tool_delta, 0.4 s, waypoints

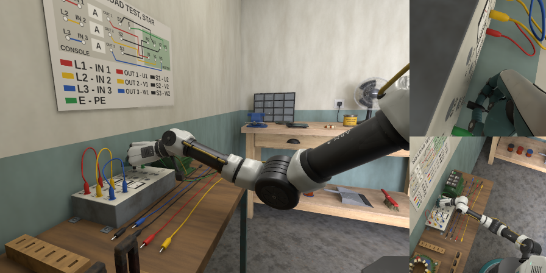R -263 215 709, -57 41 71, -79 -6 -61, 0, tips 18 36 106, 19 56 108, 7 45 63, -10 43 56, -22 42 51. Base. Camera 306, 0 17 99, 100 2 0

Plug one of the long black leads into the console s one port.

R507500503500500500500t505526482i506476479m500500500r500501499l500501499
